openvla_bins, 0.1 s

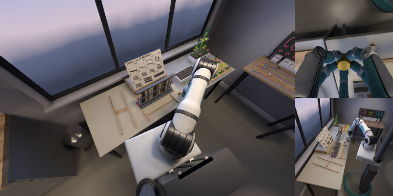R 403 -24 1138, 0 55 83, -89 -39 26, 24, tips 0 -20 146, 19 -6 146, 12 16 146, -12 16 146, -20 -6 146. Base. Camera 1015, 0 -55 -83

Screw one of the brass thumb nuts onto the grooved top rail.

123 119 123 128 120 115 14 128 128 128 128 128 128 128 128 128 128 128 128 128 128 128 128 128 128
